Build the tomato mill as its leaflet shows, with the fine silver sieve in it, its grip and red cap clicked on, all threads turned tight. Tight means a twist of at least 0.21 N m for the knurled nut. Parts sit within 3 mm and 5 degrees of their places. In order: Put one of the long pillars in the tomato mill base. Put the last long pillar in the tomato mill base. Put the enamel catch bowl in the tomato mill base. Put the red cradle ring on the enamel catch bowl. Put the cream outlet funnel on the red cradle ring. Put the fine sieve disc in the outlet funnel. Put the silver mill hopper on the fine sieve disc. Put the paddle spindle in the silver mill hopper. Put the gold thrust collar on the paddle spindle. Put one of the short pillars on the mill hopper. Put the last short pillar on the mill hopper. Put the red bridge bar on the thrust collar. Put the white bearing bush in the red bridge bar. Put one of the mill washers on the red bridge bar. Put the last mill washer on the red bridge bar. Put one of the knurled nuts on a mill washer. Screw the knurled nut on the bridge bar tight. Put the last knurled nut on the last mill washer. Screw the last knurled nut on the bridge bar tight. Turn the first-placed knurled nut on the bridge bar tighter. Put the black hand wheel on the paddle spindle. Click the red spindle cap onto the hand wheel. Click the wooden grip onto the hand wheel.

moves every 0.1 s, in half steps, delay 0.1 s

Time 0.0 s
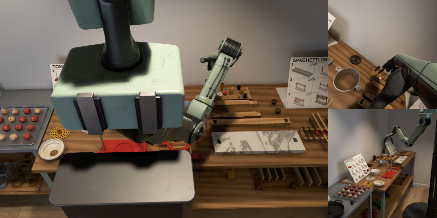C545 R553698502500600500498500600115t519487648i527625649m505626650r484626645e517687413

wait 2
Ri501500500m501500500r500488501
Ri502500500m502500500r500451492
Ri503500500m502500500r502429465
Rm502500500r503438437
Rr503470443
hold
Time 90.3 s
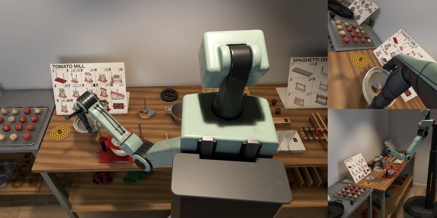C545 R398747482499600500451500587115t519487647i527623650m505623650r484619645e479728412

R585466534501514498500
R581472518499514497500
R577480497499514497500
R573490474499512497500
R568498450499512497500
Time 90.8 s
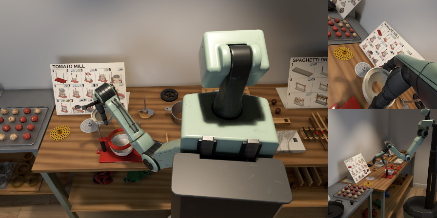C545 R420741484499600500462500593115t519487647i527623650m505623650r484619645e488734411

R563506430499512497500
R561510419499510497500
R560512414499508497500
R552512424499508497500
R538510442499506497500
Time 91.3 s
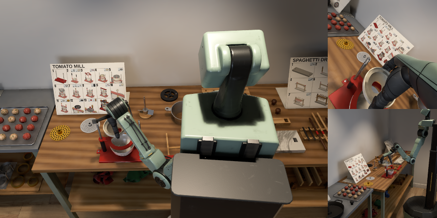C545 R437743463499600501471499596115t519487647i527623650m505623650r484619645e500745396

R523506464499504497500
R510504485
R502502494
R501502498498500499500
R500500500498500499500
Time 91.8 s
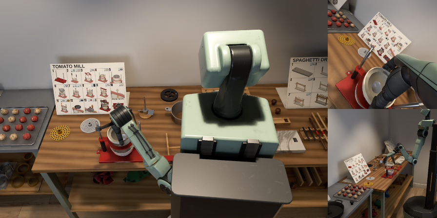C545 R440744458500600501473499596115t519487647i527623650m505623650r484619645e502747393

hold
hold
hold
R500518500499500504500
R500534500499500508500
R501536503499500508500
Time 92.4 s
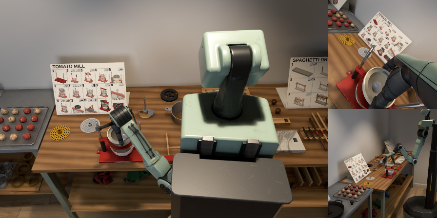C545 R440747458498600499473500596115t519487647i527623650m505623650r484619645e505748392

R501532503500500506500
R501524503
R500518500499500502500t501520504i498493501m501493500
hold
R500502500
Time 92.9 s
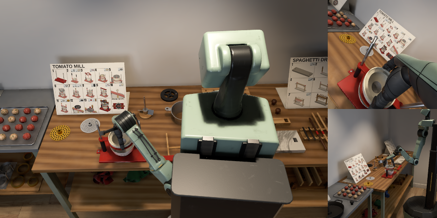C545 R440754458494600498473500596115t519487647i527624649m505623650r484619645e509749389

R500502500
hold
hold
Rt500510503i500497501m501497500
Rt500499500i500501500m500499500
Rm500501500r500501500
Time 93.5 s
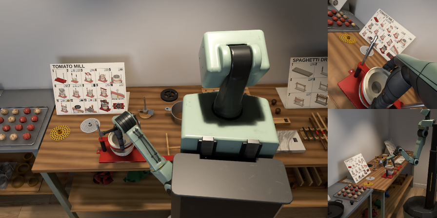C545 R440754458494600499473500596115t520485647i527623650m505623650r484619645e509749389

Ri500502499
Rt500501500m500502500r500502500
Rt500499500i500502499r500502500
Rt500496498i500509496m500505498r500506500
Rt500494496i500514493m500508496r500512497
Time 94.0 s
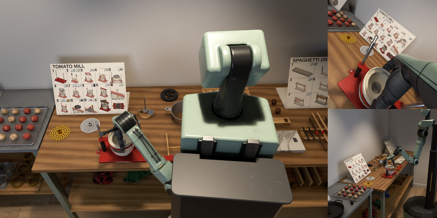C545 R440754458494600499473500596115t520483646i527624649m505626649r484622645e509749389

Rt500491494i500517489m500510494r500513494
Rt499492495i501514491m500511494r500513493
Rt500495497i501506495m500507496r500508495
Ri501500499
R500492500i500498501
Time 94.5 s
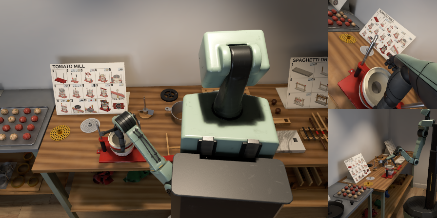C545 R440754458494600499473500596115t520473640i527640640m505639642r484639638e509749389

R500482500
R500476500
R500476500
R500482500
Rt500501500
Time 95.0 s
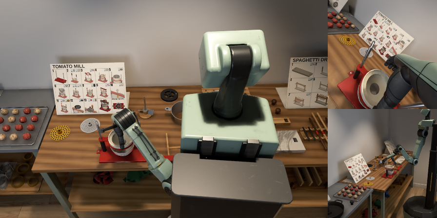C545 R440749458494600499473500596115t520473640i527638641m505639642r484639638e507748391

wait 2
Ri500499501
Rt500502502i501496503m501498501r500490503
Rt500507505i502490507m502494504r500451500
Rt502512507i503489507m503490506r501417472
Rt502512506i502488506m502489506r502426448
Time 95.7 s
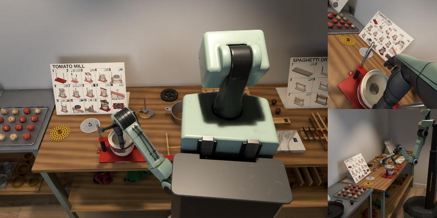C545 R440748458494600499473500596115t520480644i529631647m507634646r484589637e507748391

Rt500507503i502494502r502459444
Rm501496502r501489467
Rr501498488
Ri500504499r501499496
Rt499500500
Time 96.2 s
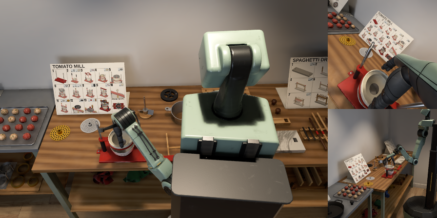C545 R440748458494600499473500596115t520487647i531621651m508626650r486548581e507748391

hold
hold
hold
R483488515500496500500t500508501i500497500m500496500
R463478533501490498500t500511501i500493500m500492500
R444478548501484498500t500513501i500491500m500490500
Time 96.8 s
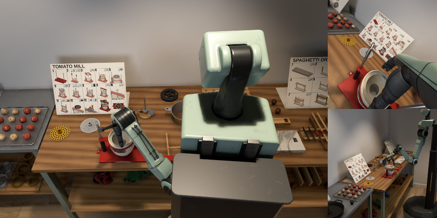C545 R437746460494600499471500596112t520491648i530621651m508624650r487548580e502746395

R432482557501480498500t500512500i500492499m500489500
R430492560503480499500t500511500i500492499m500489500
R430506562502480501500t500511500i500491500m500489500
R430522560502480501500t500511500i500490500m500489500
R430532562503480499500t500512500i500489500m500489500
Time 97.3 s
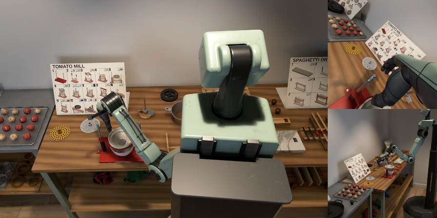C545 R419745476498600498453501588078t520510649i530607650m508607650r487548580e490737408

R430542560504480501500t500510500i500489500m500489500
R431548558504480501500t500509500i500489500m500489500
R437552554504482501500t500498500i501500500m499500500
R441552550504484501500t500503500i500498500m500498500r500501499
R448552544502486501500t500499500i500498500m500498500r500501500
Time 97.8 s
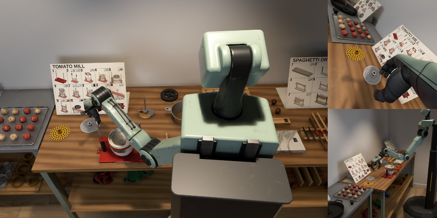C545 R400758493500600499437501578055t520520649i531595650m508595650r487548580e482726418

R454550540502486501500t500503500i500495500
R460548536503488503500t500502500i500495500m500495500
R467542528503492503500t500505500i500498500m500498500r500500499
R477532521504494501500t500512498i500495499m500495499r500500496
R487518512504496501500t500501500i500499500m500499500r500499500
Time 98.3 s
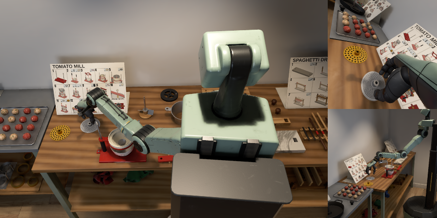C545 R389770503501600499429501571046t520524649i531590650m508589650r487549579e475715426

R497508503
hold
Rt500497500
hold
hold
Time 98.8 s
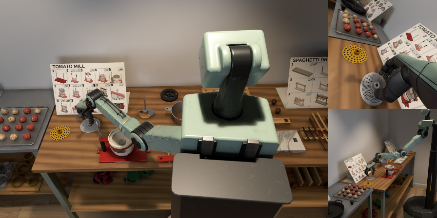C545 R388772504500600500428500570045t520524649i531589650m508588650r487548580e475715426

R502516501
R502530501
R503534499
R502528501
R502524501
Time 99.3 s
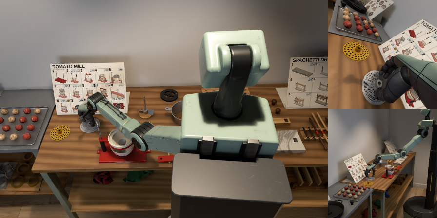C545 R388779504500600500428500570046t520524648i531589650m508588650r487548580e475715426

R500514500
R500508500
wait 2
Rt500502500i500498500m500499500
Rt500505500i500495500m500496500
hold
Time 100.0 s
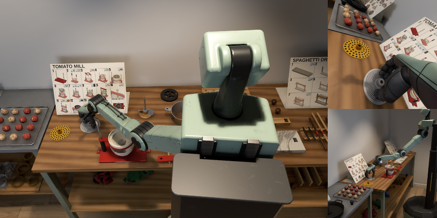C545 R388781504500600500428500570045t520524648i531588650m508588650r487548580e475715427

Ri500495500m500496500
Rt500504500i500495500m500496500
Rt500504500i500495500m500496500
Rt500504500i500495500m500496500
Rt500504500i500495500m500496500
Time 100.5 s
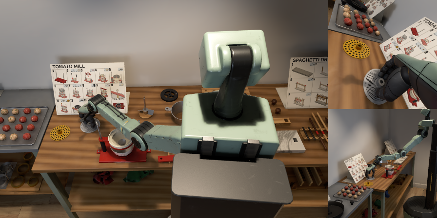C545 R388781504500600500428500570034t520528649i531581650m508582650r487548580e475715427

Rt500505500i500495500m500496500
Rt500505500i500495500m500496500
Rt500505500i500495500m500496500
Rt500506500i500494500m500496500
Rt500506500i500499500m500496501
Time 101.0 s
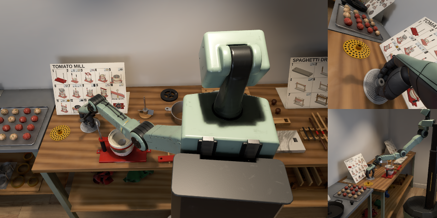C545 R388781504500600500428500570022t520533649i531573650m508575650r487548580e475715427

R501504498t500506499m500496500
Rt500501499i500501499m500495500
Rt500503499i500497499m500499499
Rt500507498i499494498m500497498r500501499
Rt501513497i499492498m500495497r500500497
R501498498t501515496i499492498m500494497r500500496
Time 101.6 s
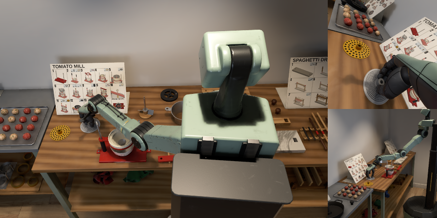C545 R388781504500600500428500570017t519536649i531572650m508572650r487548579e475715427

R500478500
R500450500m499494498r500500496
R502420501
R508408497r500500497
R523414490498504499500r500501497
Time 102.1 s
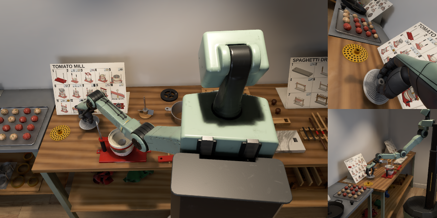C545 R388768504500600501428499570015t519538648i532572650m508571650r487548573e476716426

R541430484498510499500
R558450478498514499500t502513497r500501497
R571464473498516499500
R582472468498518499500i498492498r499501498
R590472465499520497500
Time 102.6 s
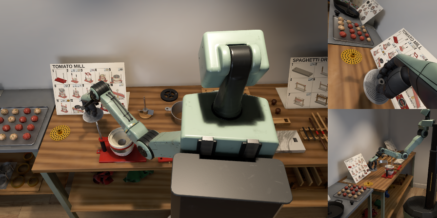C545 R403752498499600500437499578014t520538649i532572650m508571650r487549569e484728419

R593470462499520497500
R594470460499520497500t500512497r500502499
R590474459497520497500
R583478454497520497500
R572484445497520497500
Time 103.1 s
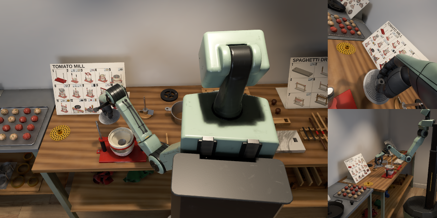C545 R428745486499600501453499588014t520538649i531572651m508571649r486552568e496739410

R556492432497520497500
R540500421499518497500
R527510412499516497500
R517514416499514497500
R508512437498512499500
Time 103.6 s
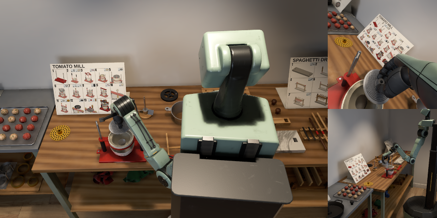C545 R440744468499600501467499595014t520538649i531572651m508571649r486552568e502745398

R503508460
R500504483
R500502496499502497500
hold
R501500498498500499500
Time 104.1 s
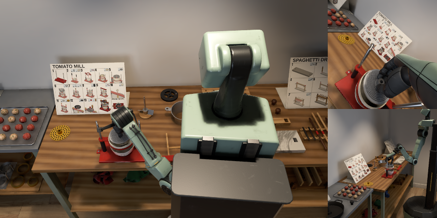C545 R441746458500600501473500596014t520538649i531572651m508571649r486552568e504747392

hold
R500498500t499513496i498491497m500496498
hold
hold
hold
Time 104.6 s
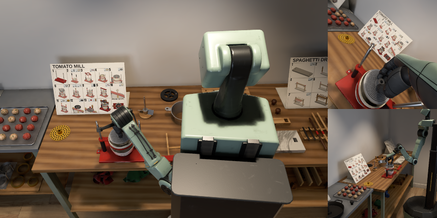C545 R441746458500600500473500596014t519538649i531572651m508571650r486552568e504747393

R502510501500500504500
R504518501498500510500
R504520501
R502518501499500504500
R500516500
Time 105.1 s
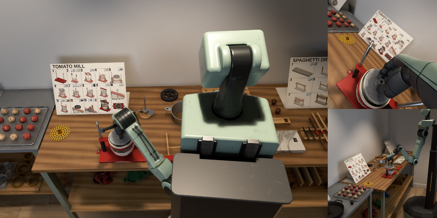C545 R441750458496600499473500596014t519538649i531572651m508571649r486552568e508749391

R500514500501500503500
R500508500
hold
hold
hold
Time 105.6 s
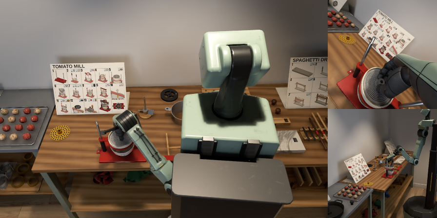C545 R441752458494600499473499596014t519538649i531571650m508571649r486552568e509749389

hold
Rt500506498i499496498m500498499
Rt500499500i500499500m500499500
Ri500501500m500501500
hold
Rt500499500i500501500m500502500
R500502500i500501500m500502500
Rt500495500i500505500m500506500r500500501
Rt500491500i500511499m500511500r500498505
Rt500486500i500516499m500513501r500497508
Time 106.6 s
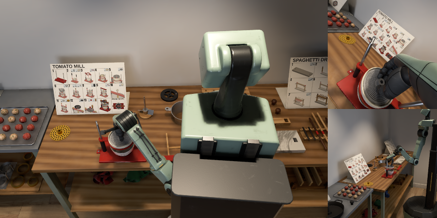C545 R441752458494600499473499596022t519535649i531575650m508576649r486552568e509749389

Rt500483499i499514499m501515500r500497508
Rt500485499i499507500m501512500r500499506
Ri500501500m501510500r500500504
Rt500501500r500500503
Rt500507501m500498501
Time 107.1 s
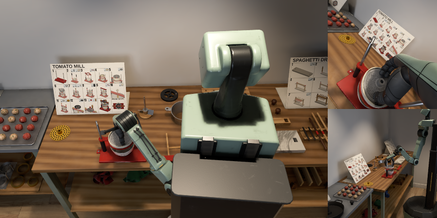C545 R441752458494600499473499596057t519516648i531590650m508594649r486549579e509749389

Rm500499500
Rt501511500i499497500m500496500r500500497
Rt501513498i499494499m499494499
R501502498t501512498i499494499m499494499r500500496
Rt500508498m500494499r500500497
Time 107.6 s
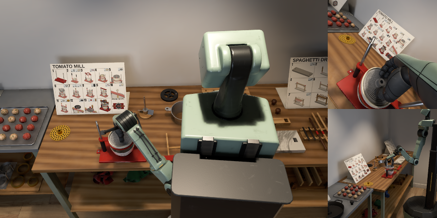C545 R441752458494600499473499596035t520532647i530584649m508588649r486549576e509749389

R501500496t499492501i501504501m500501501r500500503
Rt499490502m501503502
hold
Rt500495501
R500500500m500502501
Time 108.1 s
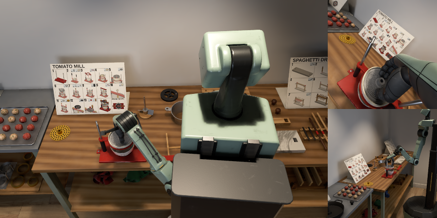C545 R441752457494600499473499596044t519525648i531588650m508588650r486549579e510749389

R500484500
R501462498m500502501
R519458475502498501500
R545470443503494499500t500501500m500499499
R562488421501498496500
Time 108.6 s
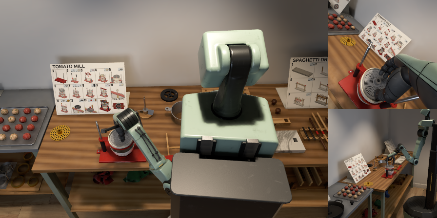C545 R446744451494600500471498596047t519523649i531588650m508590651r486549579e510750388

R566502417501508496500
R566518421501520498500
R568532428500530500500
R573538458501532498500
R579536497499528497500
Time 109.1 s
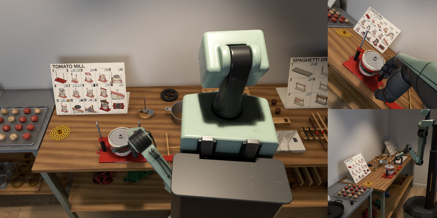C545 R465750433495600504491496599045t520524649i531588650m508588650r486549579e530754373

R579532530497518497500
R574528547497508497500
R564524550498502495500
R551518540500498496500
R536512528499496497500
